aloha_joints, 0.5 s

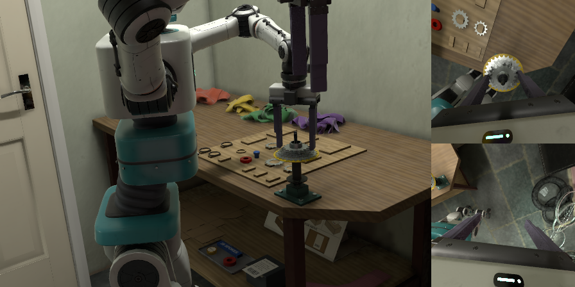R joints 0 123 27 93 -53 112 -162, 333 -425 460, 0 0 -100, 0 -100 0, 128. L joints 102 29 -104 108 98 -79 139, 410 92 160, 0 1 -100, 88 -47 -1, 82. Torso joints 395. Base. Camera 136 -1299 650, 4 95 -32, 99 -6 -8
[1.783, 0.502, -1.820, 1.885, 1.708, -1.382, 2.423, 0.64, 0.007, 2.151, 0.480, 1.614, -0.920, 1.947, -2.826, 1.00, 0.395, 0.000, 0.000, 0.000]

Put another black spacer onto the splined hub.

[1.897, 0.558, -1.761, 1.916, 1.830, -1.472, 2.395, 0.64, 0.006, 2.153, 0.480, 1.614, -0.919, 1.946, -2.825, 1.00, 0.395, 0.000, 0.000, 0.000]
